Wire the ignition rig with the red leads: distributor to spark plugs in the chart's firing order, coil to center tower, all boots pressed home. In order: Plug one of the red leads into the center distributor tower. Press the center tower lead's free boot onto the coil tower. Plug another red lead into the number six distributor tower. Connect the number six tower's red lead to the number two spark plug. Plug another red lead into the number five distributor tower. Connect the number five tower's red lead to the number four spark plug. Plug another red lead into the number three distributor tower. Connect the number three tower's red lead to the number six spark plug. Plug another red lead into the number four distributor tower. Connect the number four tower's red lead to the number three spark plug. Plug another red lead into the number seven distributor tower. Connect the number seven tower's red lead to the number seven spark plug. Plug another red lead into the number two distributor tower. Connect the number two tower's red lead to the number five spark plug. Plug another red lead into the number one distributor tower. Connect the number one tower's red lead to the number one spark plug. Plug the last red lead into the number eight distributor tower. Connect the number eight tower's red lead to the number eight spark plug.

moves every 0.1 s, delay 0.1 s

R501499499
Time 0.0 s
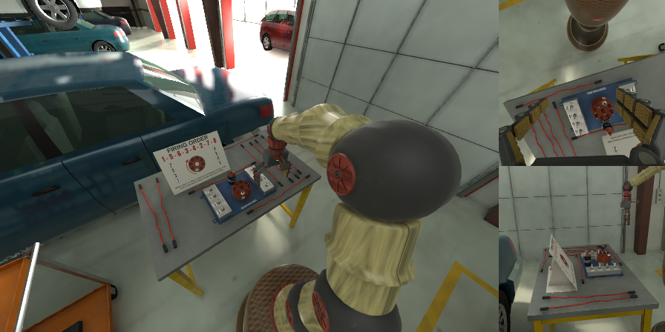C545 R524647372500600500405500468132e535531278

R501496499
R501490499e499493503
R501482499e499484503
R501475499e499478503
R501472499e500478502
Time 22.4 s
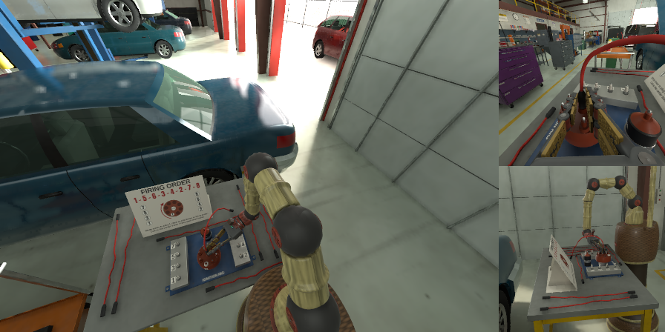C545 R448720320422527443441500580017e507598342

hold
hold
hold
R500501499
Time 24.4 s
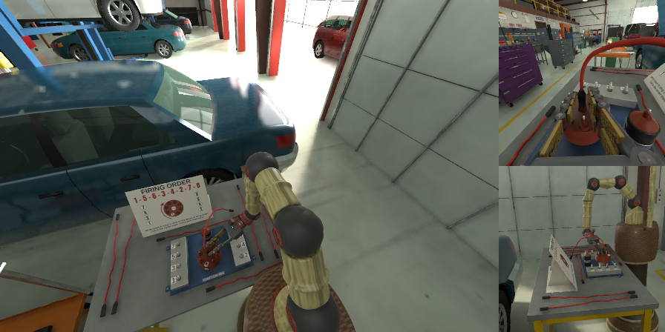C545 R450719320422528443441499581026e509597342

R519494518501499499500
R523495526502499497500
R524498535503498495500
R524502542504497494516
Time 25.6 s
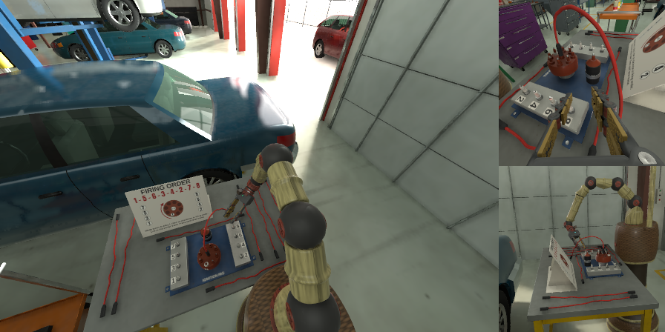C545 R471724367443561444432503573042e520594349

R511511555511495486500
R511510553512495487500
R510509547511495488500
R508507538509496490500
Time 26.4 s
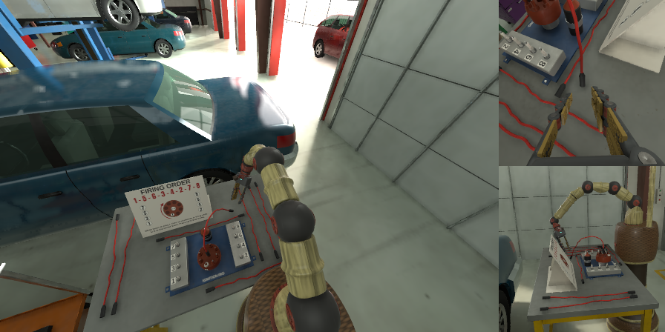C545 R479731401471585456426509566042e516602353

hold
hold
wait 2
R500499499
hold
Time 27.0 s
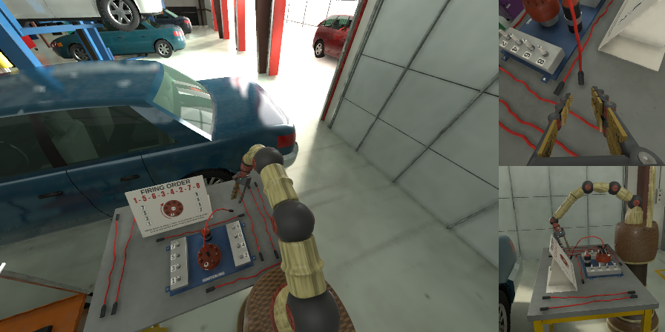C545 R479732402472586457426509566042e515602354

hold
hold
R497499494501500499500
R493501488
R486504479503499498500
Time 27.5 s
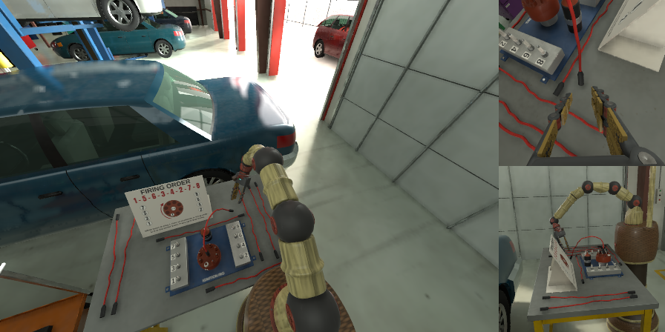C545 R478732401472586458426509566042e515602353

R482507474504499498500
R481510474503499498500
R486514478502500498500
R491516485
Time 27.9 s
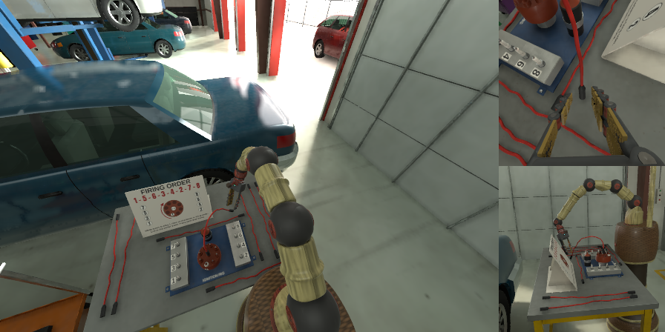C545 R471736392475588461425508566042e509598350

R496515491
R498510494
R499506496
R500502497
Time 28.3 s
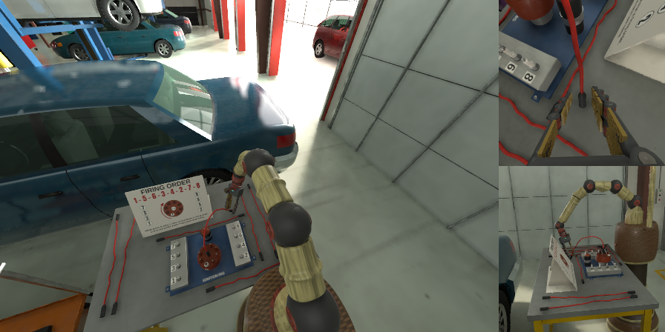C545 R469742388476589461425509566042e506600349

hold
hold
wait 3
R502498500
hold
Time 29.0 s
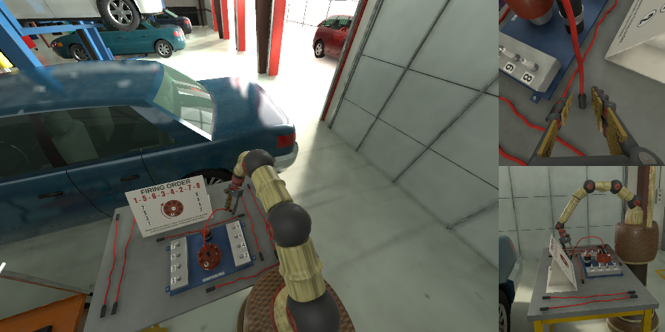C545 R468743388476589461425508566042e506601349

hold
hold
R501498499500500500460
R501498499500500500460
R501498499500500501460
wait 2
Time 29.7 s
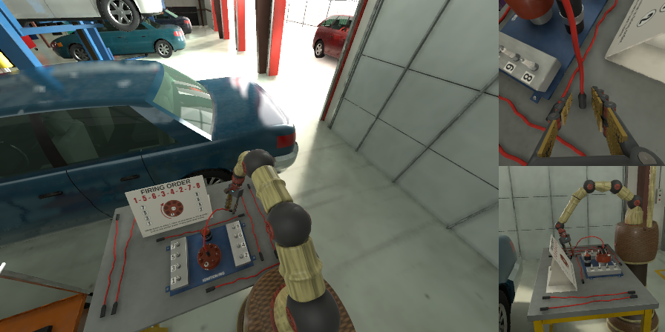C545 R469743388476589461425508566042e506601349

R501498499500500500461
hold
hold
hold
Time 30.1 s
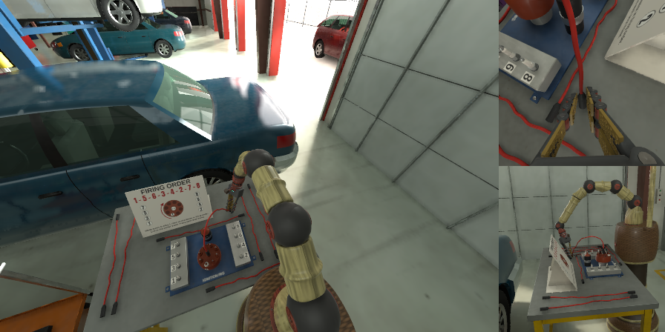C545 R468743388475589461425508566018e506601349

hold
R502497499
R502489499
R501479499
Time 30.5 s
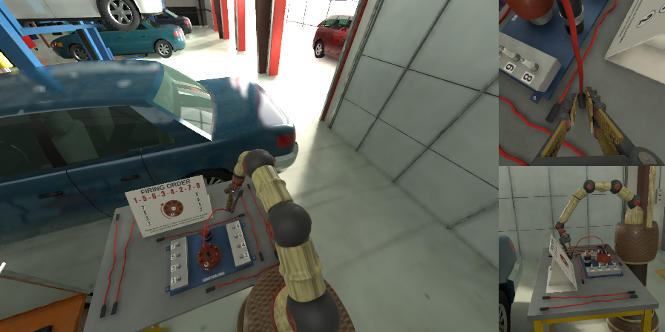C545 R469743388475589461425508566017e507601349

R501473499
R501474499
R501483499
hold
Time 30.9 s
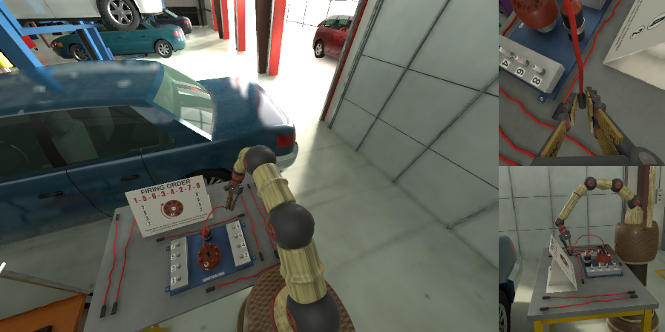C545 R469734388475589462425508566017e507594347

hold
hold
hold
hold
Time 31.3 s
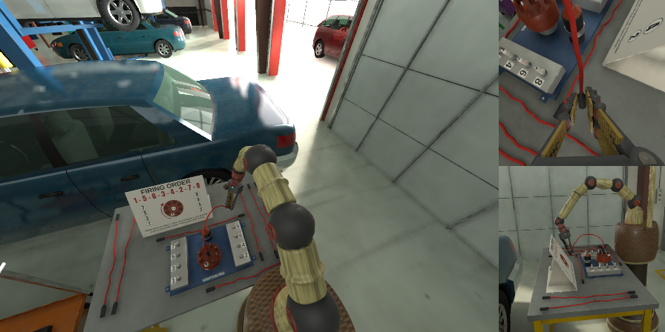C545 R468733388475589461425508566017e507593346

R499494496499499501500
R496490493498498502500
R491483488495497505500
R486476482493496507500
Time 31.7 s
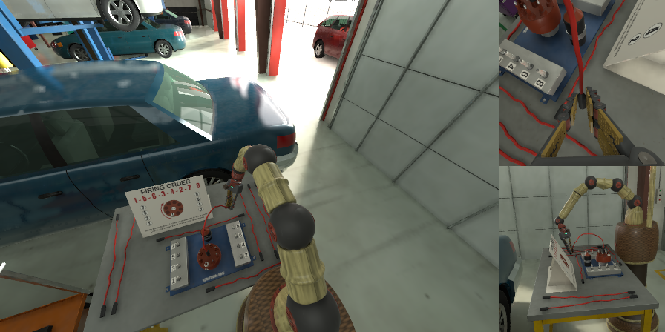C545 R468731387475588460424508565017e507593346

R480468476490494510500
R476462472487493511500
R474461469485492512500
R474461467485492512500
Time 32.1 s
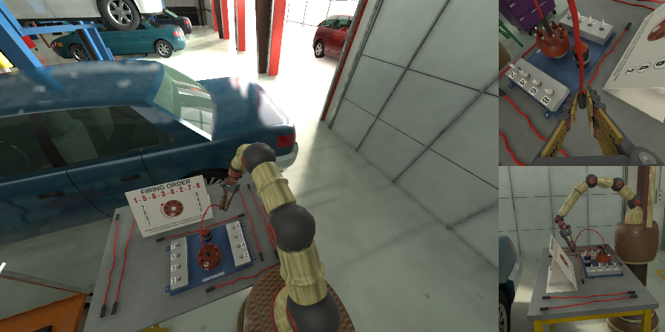C545 R460720379468579448419506558017e506590344

R473464464485492511500
R473467463485492511500
R473473462485492510500
R475480463486492510500
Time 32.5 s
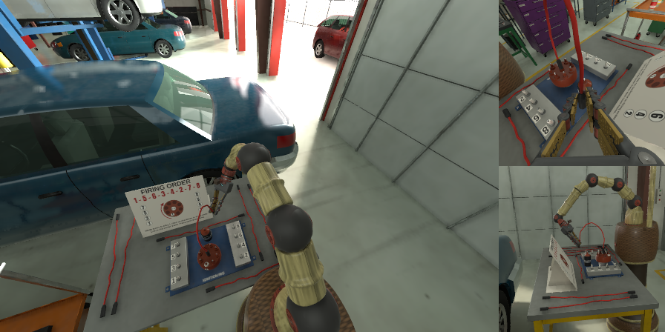C545 R448706365465562430412504548017e501589343

R479490468489494508500
R485500474491496505500
R491508482495497503500
R496512489497499502500
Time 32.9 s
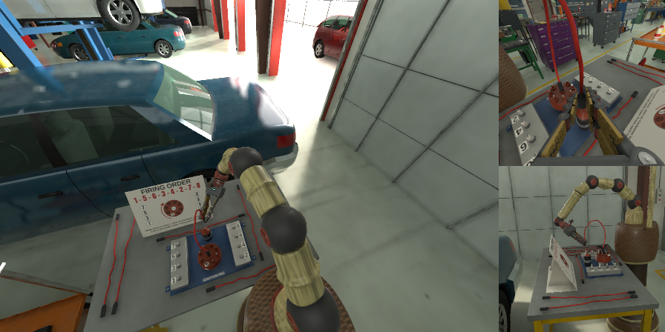C545 R440702353466547419408501539017e495593342

R499510494
R501507496
R501502498501500500500
hold
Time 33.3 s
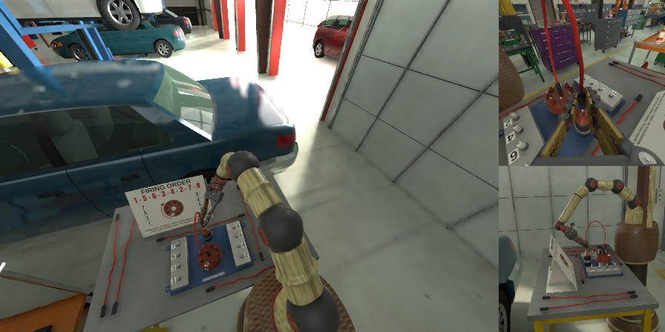C545 R438706350466544417408500538017e493597343

hold
hold
R501505498
R500511496
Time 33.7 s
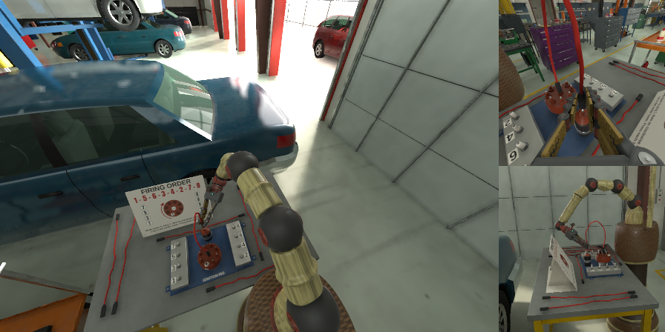C545 R438707350466545417408500538017e493597343

R500513496
R500510498
R501508499
R502507498
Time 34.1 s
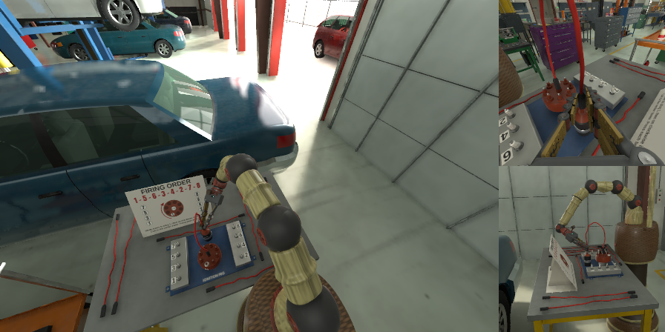C545 R437712349466545417408500538017e492601344

R502506499
R502505499
hold
R501502499
